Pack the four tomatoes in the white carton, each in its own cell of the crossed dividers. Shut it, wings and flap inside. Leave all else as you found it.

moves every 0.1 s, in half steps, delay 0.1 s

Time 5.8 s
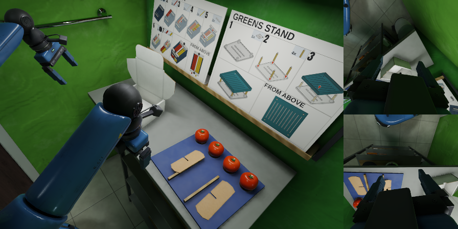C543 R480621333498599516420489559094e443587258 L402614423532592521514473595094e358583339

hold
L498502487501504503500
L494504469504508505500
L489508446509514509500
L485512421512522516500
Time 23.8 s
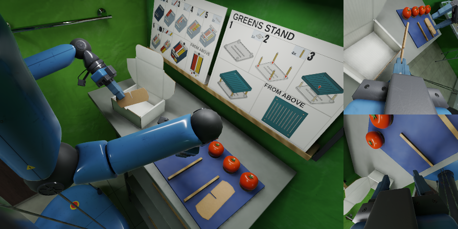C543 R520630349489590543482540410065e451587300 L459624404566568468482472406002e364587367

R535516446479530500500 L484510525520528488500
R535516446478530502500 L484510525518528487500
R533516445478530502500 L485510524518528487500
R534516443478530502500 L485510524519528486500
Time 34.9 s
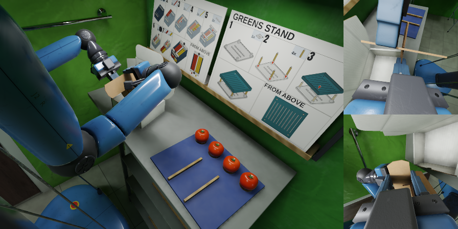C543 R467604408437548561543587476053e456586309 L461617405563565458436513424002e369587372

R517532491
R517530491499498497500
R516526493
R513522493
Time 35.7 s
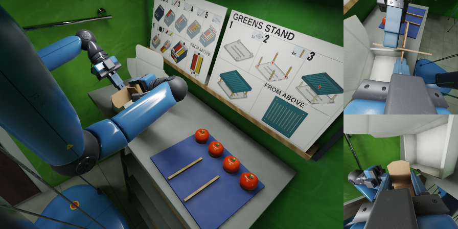C543 R472614405437548561544587476053e457586309 L461617405563565458436513424002e369587372

R501502498499500497515
hold
hold
R500500500500500500500
hold
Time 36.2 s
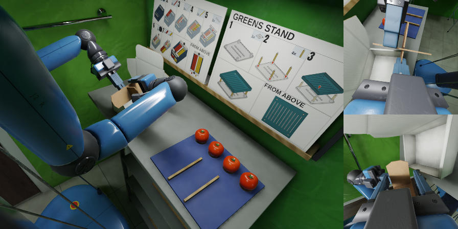C543 R472614405437549561544586476068e457586309 L461617405563565458436513424002e369587372

hold
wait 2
R506494494
R517484482
R532474467
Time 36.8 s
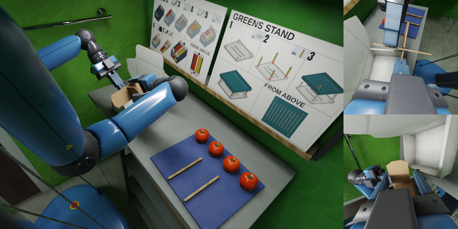C543 R474612403437549561544586476068e457586309 L461617405563565458436513424002e369587372

R547464453
R560468449498504495500 L500500500501498503500
R569486454492510486500 L502502501501494507500
R570506465486514481500 L503504504499486511500
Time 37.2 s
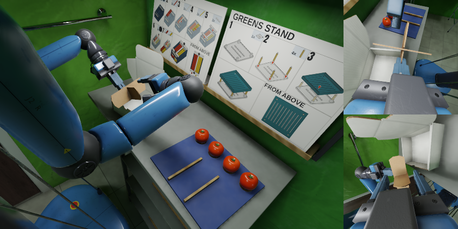C543 R485607394441551562546585474068e459586308 L461617405563566458437512424002e369587372

R564524480483518477500 L503504506496480516500
R560534487481518476500 L503506506496476520500
R559536489481518476500 L503508506497472521500
R560536487481518473500 L503508506497472521500
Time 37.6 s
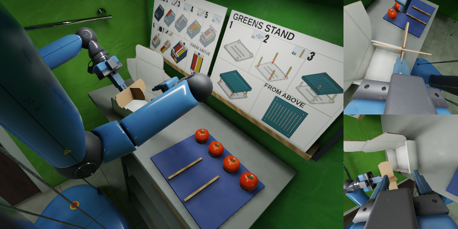C543 R501613390462570560556569455068e460586308 L462619407559574468452501413002e369587372

R561536486481518473500 L504508505496472523500
R561536486481516473500 L504508505497472521500
R562538484478514474500 L503506506497470519500
R562538484476514473500 L503506506497470519500
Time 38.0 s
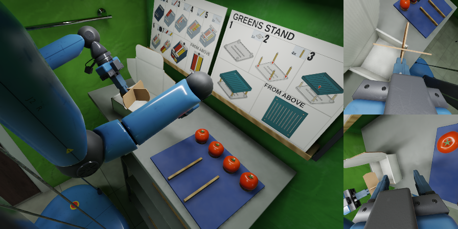C543 R513621387482583553562552441068e461586308 L463621408553582477470493405002e370587373

R562536484476512473500 L503506506497470517500
R563536482475510475500 L503506506498468515500
R564534480475508475500 L503506506498468515500
R561534481474506476500 L505506507499468513500
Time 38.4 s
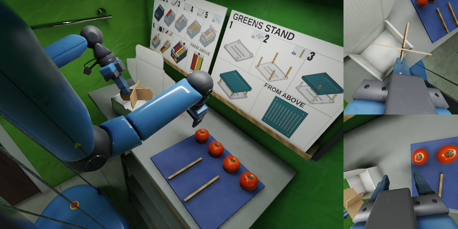C543 R528629384504593538564527428068e463585311 L463622409546588487495488401002e371587373

R560532483474506476500 L504506505500466512500
R550528484478506481500 L504506505500466512500
R535518490484504487500 L503506506500466512500
R519510495491502491500 L503506506501466510500
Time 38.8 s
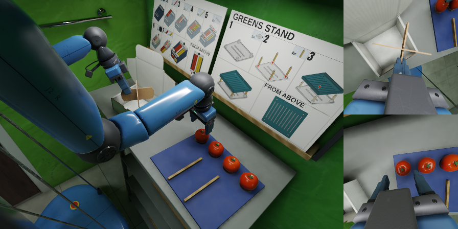C543 R540636380520596521563504423068e467584316 L464624411540592498522489403002e372587374

R506502497 L503504506503466506500
L503504506503466506500
L502504505503464506500
R500500500 L503504506504464505500
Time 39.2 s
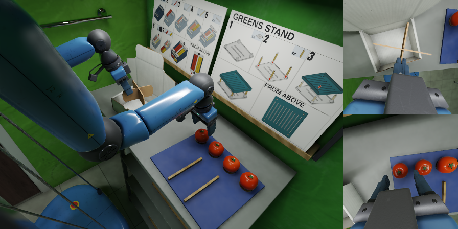C543 R541637380523596518563500422068e468583316 L465625412533594510548492412002e374587374

L503506506505466503500
L503506506507466504500
L503504506505466503500
L503502504503472502500
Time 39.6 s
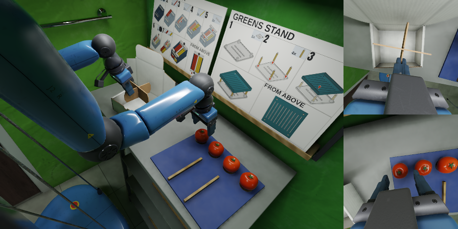C543 R542637380523596518563500422068e468583316 L466626414525594522570498429002e377587375

L501502503503482502500
L499502502502490501500
hold
L500498500500498500500
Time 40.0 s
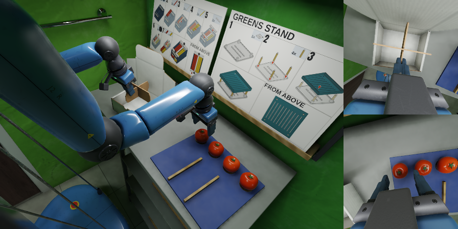C543 R542637380523596519563500422068e468583316 L466627414521594527578500438002e379586375

hold
hold
R503518504 L502516501500500500508
R504538509 L503534502
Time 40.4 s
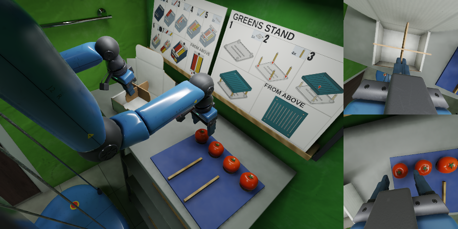C543 R542638380523596519563500422068e468583317 L466628415521594527579500439002e379586375

R504546509499498502500 L501550503
R506546510 L499560502
R507538508 L500558500
R506528506 L500550500
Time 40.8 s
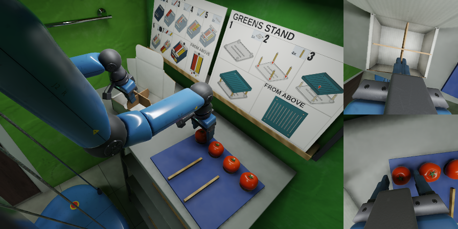C543 R543648383522596518564500423068e471582319 L467640415521594527579500439002e378586375

R502514501 L498538499
R500502500 L498526499
L498520499
L500518500
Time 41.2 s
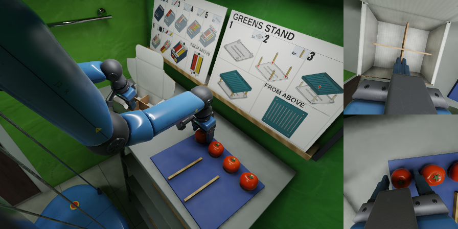C543 R543650383522596518564500423068e471582320 L466647415521594527579500439002e378586375

L500510500
hold
R500500500500500500497 L500500500500500500512
hold
hold
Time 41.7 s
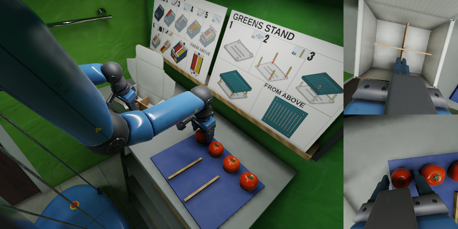C543 R543650383522596518564500423068e471582320 L466648415521594527579500439002e378586375

hold
R500500500500500500497
hold
R500498500500500500497
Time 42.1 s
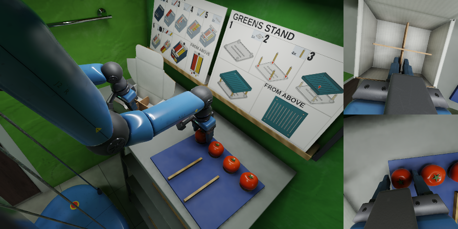C543 R543650383522596518564500423062e471582320 L466649415521594527579500439015e378586375

hold
R500500500500500500497
hold
R500500500500500500497
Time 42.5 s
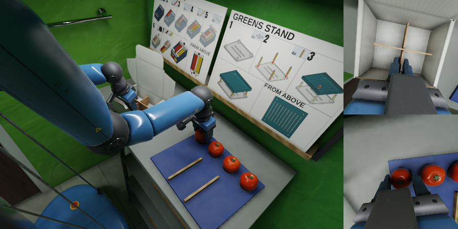C543 R544650383522596518564500423056e471582320 L466649415521594527579500439015e378586375

hold
hold
hold
R498498499501500498497 L500482500
L502466501499500502500
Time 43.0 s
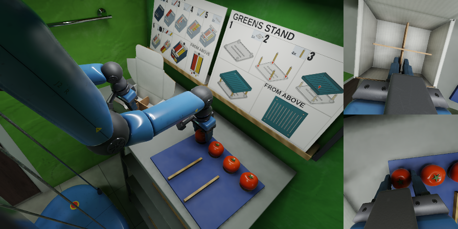C543 R544650383522596518564500423054e471582320 L466648415521594527579500439015e378586375

R500500500500500500500 L507466508492500507500
L514474517487500511500
L518484521483500514500
L520494522483500514500
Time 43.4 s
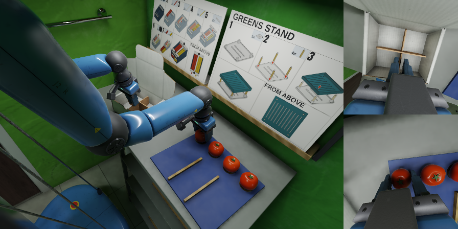C543 R543650383523596519564500423054e471582320 L468641417516597520579500438015e383586377

L516498520486498513500
L512502516487498511500
L506510510492500507500
L503518504
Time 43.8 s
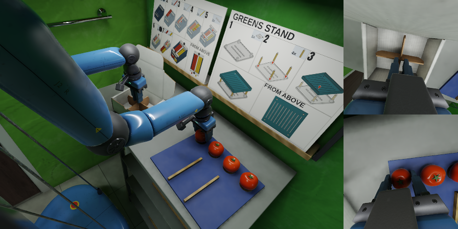C543 R544650383522596518564500423054e471582320 L472642422507599509579500439015e394583383

L500522500
L500522500500500500500
L498524499
R500496500 L498528499499500502500
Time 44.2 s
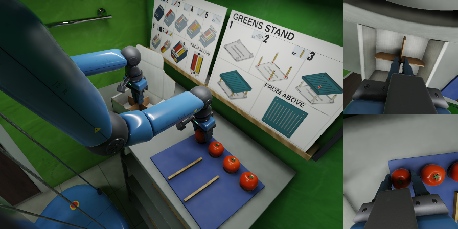C543 R543650383523596519564500423054e471582320 L472644422507599509579500439015e396582384

R497484498 L497530498
R492466498 L497528498
R477450504 L497512498
R461442513500498500500 L497492498
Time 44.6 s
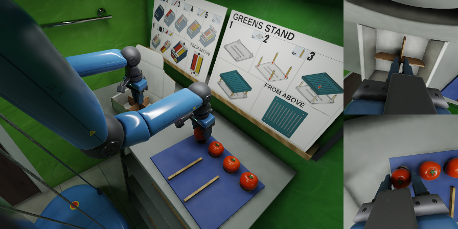C543 R540643382523596519564500423054e468583317 L472644422507599509579500439015e396582384

R438452530500494500500 L496460503500502500500
R418464544500492500500 L492432507500504496536
R408472550500492500500 L474430518500512491500
R408474554501492498500 L459440528502522488500
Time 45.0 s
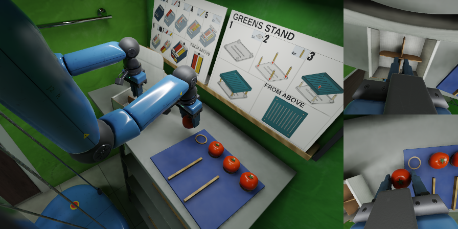C543 R526635389522596520567500426054e463585316 L471635423509599508577499437015e394583384

R410480555501492498500 L453456536503526483500
R412484559502492501500 L453466540502528480500
R417488564502492501500 L452470542503528481500
R419490567502492501500 L453470540503528481500
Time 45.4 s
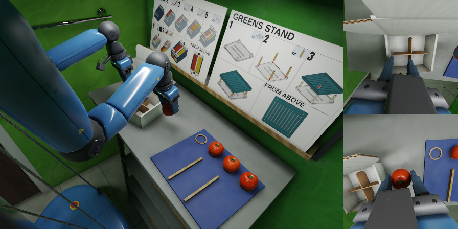C543 R506631401522595522571500430054e458585317 L460625431524597507562490422046e384585382

R419494567500492500500 L455468539503528481500
R422496571501492498500 L460468539505528482500
R424500575503492499500 L465468538507530483500
R428504577502492501500 L472468537507530483500
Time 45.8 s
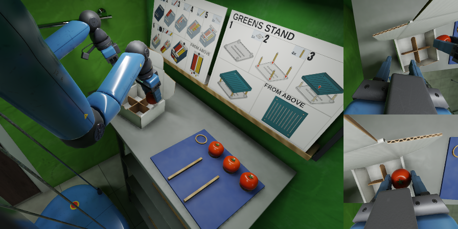C543 R487629417521595523575499434054e456583324 L450618440538592504542486410051e377586380

R430506576502494501500 L481468538507528483500
R436506570502494501500 L489466540510528485500
R452504553500494500500 L499466538512528486500
R470500534500496500500 L509466537512526486500
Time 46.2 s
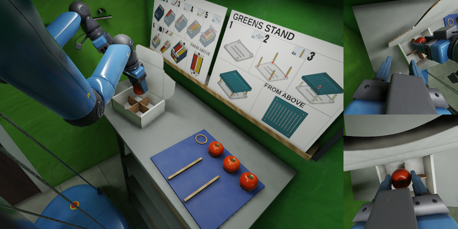C543 R472631432520595525579500438054e453579337 L446610448550587500519489402051e376586384

R484498516 L513468535512526486500
L512470532512524486500
L510476524510518490500
L506484515507512495500
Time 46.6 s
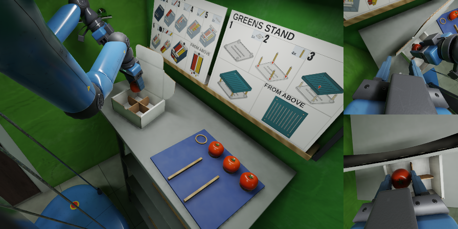C543 R469631435520595525579500439054e452577341 L449603457559581497498498400051e379584392

L502492508504504497500
L501498503501500498500
hold
hold
R503514504495500504500
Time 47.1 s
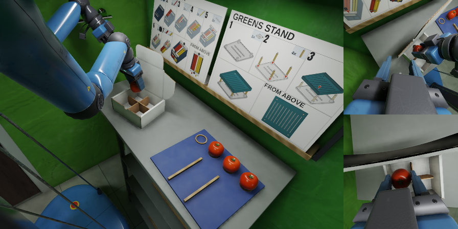C543 R469631435520595525579500439054e452577341 L449602458560580497496500400051e380584393

R505528507491500509500
R505540507491500509500
R504548509494500506500 L500500500
R503544504496500503500
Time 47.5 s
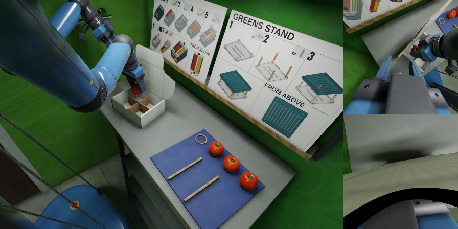C543 R470637437515597520579500439054e453575345 L449602458560580498496500400051e380584393

R500536500
R498532499
R498528499
R498526499
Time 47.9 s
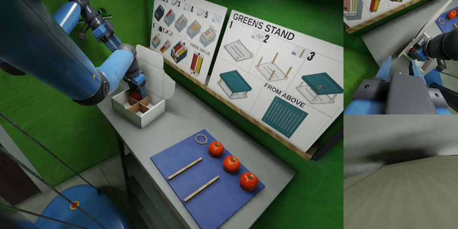C543 R470647437514597518579500439054e454572349 L449602458560580498496500400051e380584393

R500522500
R501512498
hold
hold
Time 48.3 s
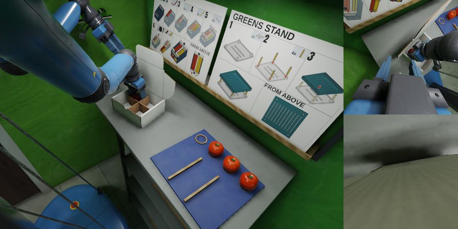C543 R470651437514597518579500439054e454572350 L449602458560580498496500400051e380584393

R501504498499500502504
hold
R501492498
R500474500
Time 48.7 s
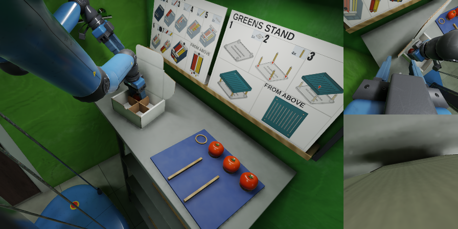C543 R470651437514597518579500439054e454572350 L449602458560580498496500400051e380584393

R500450500
R502430497
R521436479500502500500
R549464454501506498500
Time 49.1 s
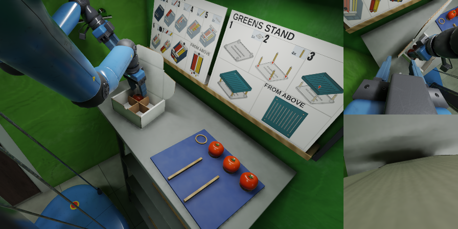C543 R471638437514597518579500439058e454574347 L449602458560580497496500400051e380584393

R569490433501508498512
R579500427501508498500
R581502428501510498500
R579502427501510498500
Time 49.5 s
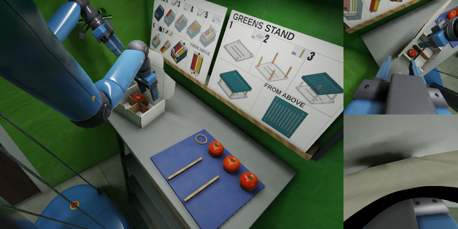C543 R487636423516597519575500434070e457579336 L449602458560580498496500400051e380584393

R577502428501510498500
R577502428501510498500
R578502429501510498500
R578502429501510498500
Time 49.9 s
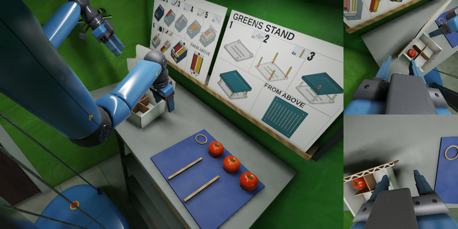C543 R505636407518597518570501429070e460583325 L449602458560580498496500400051e380584393

R578502429499510497500
R578502429499508497500
R576500430501508498500
R577500428501510498500
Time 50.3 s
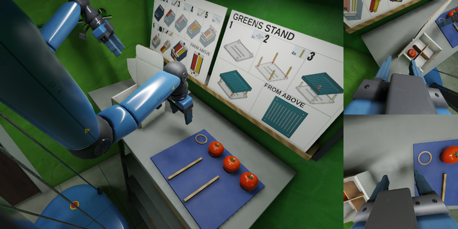C543 R523637391520596518565500424070e462584318 L449602458560580498496500400051e380584393

R578500429502510497500
R577502428502510497500
R576502430499510497500
R574500433499510497500
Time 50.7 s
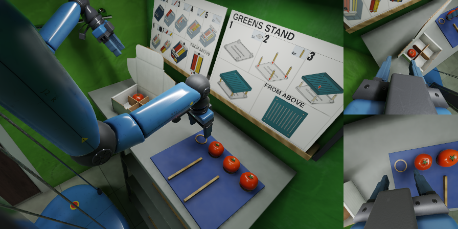C543 R540637376523596518559501420070e465584314 L449602458560580498496500400051e380584393

R562500443501508498500
R543500460
R524500477498504499500
R509498491
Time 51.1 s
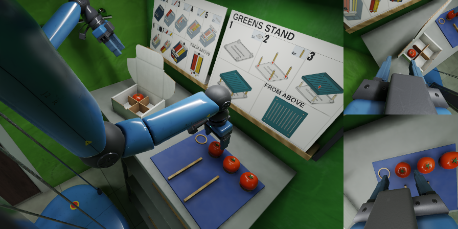C543 R553637365524596517555501417070e471583313 L449602458560580498496500400051e380584393

hold
R500500500
R500500500
R502510501500500500497
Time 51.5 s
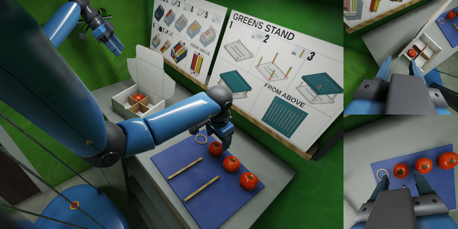C543 R553637364524596516555500416070e471583313 L449602458560580498496500400051e380584393

R504528505500498500497
R505540507500498500497
R507544508
R508540507
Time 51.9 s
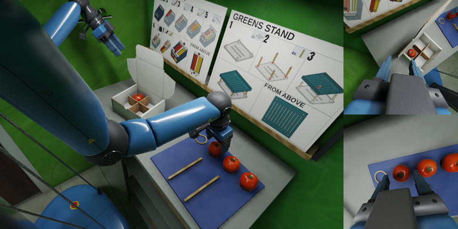C543 R554644366524596516555500417067e472583314 L449602458560580498496500400051e380584393

R507532504
R505520503
R502508501
hold
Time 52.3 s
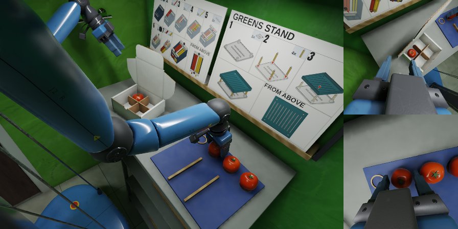C543 R556650367524596516555500417067e474582315 L449602458560580498496500400051e380584393

R498498499500500500497
hold
R500500500
hold
